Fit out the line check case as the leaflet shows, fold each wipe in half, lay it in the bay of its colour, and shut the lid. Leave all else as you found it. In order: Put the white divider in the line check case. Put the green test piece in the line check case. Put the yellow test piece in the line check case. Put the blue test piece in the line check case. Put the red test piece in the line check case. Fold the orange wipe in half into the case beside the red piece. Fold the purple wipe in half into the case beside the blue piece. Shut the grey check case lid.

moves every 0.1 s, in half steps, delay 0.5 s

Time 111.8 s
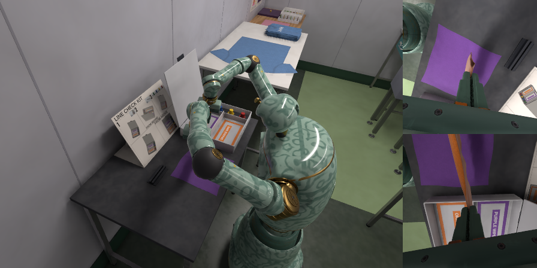C541 R521691492501600500403501524002e575632543 L508690441500600501403500524003e515629370

B489452470
B489453471
B489456473
B491462476
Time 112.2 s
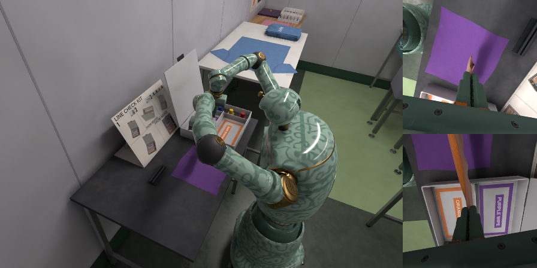C541 R532691511500600500404501529002e590632560 L516690461500600500404500529003e519629392

B493470481
R499500496502500500500 B495478487
B498489493
R499498496
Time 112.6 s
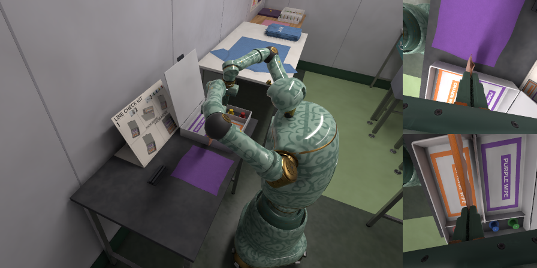C541 R551692537500600499407501538002e613632581 L530690489500600500407500538003e527629419

hold
hold
hold
hold
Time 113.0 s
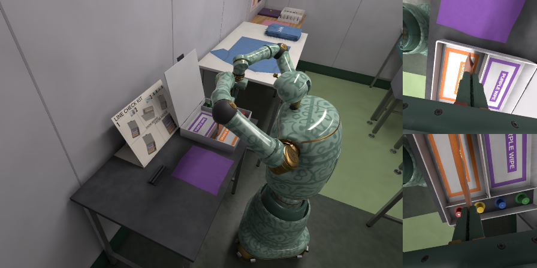C541 R562692552500600500409500542002e624632590 L539690504500600500409500542003e531629432

L500500498
hold
hold
hold
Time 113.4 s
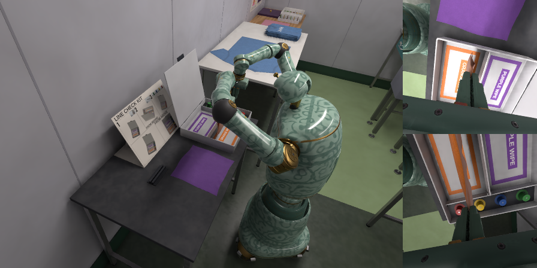C541 R562692552500600500409500542002e624632590 L539690504500600500410500543003e531629432

hold
hold
hold
hold
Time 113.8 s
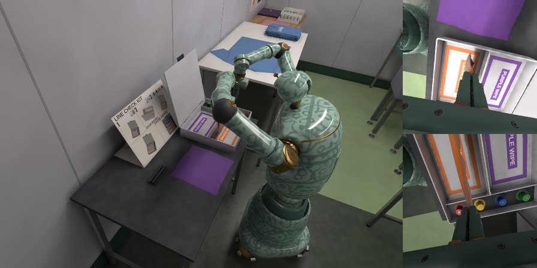C541 R562692552500600500409500542002e624632590 L539690504500600500410500543003e531629432

hold
hold
hold
hold
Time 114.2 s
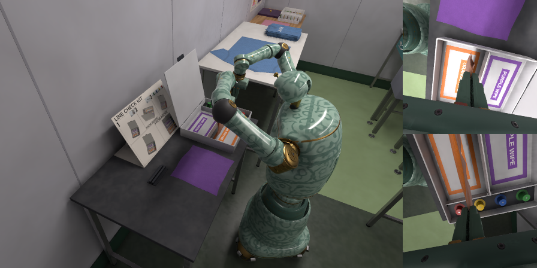C541 R562692552500600500409500542002e624632590 L539690504500600500409500543003e531629432

R489520505 L491520506
R476540510 L479540514
R467554514 L470554520
R468558514500498502500 L470558520
R480562509 L484562512
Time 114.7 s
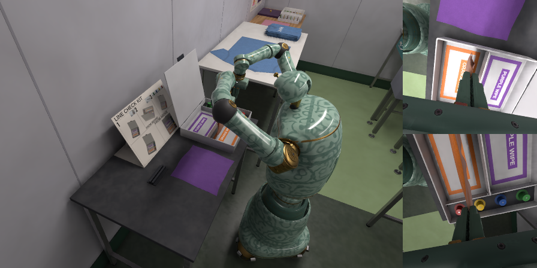C541 R562692552500600500409500542002e624632590 L539690504500600500409500543003e531629432

R496566501 L501564504
R517564492 L521562493
R532558486 L535558483
R543554481 L544554479
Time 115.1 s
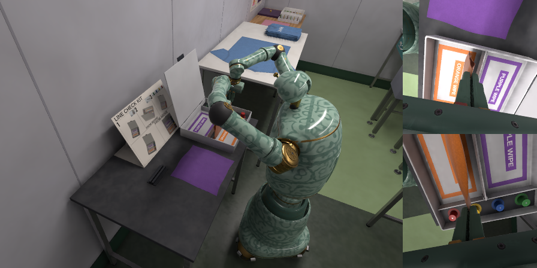C541 R556702554501600500409501542002e618637591 L533701508500600499409501542003e527637436

R546550478 L548550478
R548550478e509518510 L550550477e499510504
R550550477e507520511 L548546478
R550548475e502522510 L550546477
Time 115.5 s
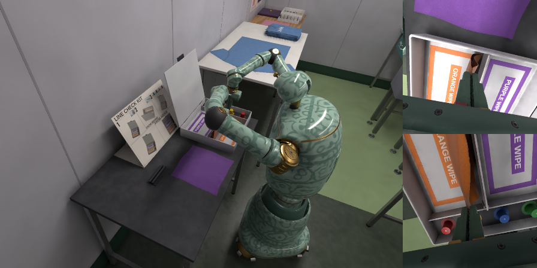C541 R559717553500600501409500542002e616644593 L536715507500600500409500542003e524643437

R550546475e503522512 L550546475
R542540479e504520507 L542538479
R535532483e500516506 L535530483
R520518491e499508502 L520516491
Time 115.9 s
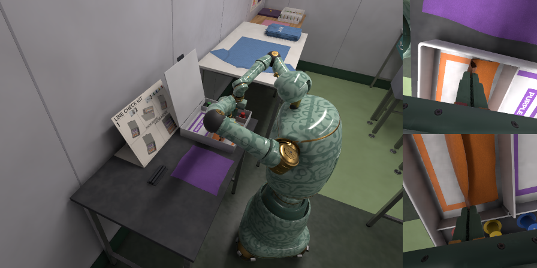C541 R569728549500600501409499542002e618648596 L546726502500600500409500542003e524646438

R509506496e501504504 L507506496
R502502500498500499500e502500501
R500500500e500500498
R500498500500500500500
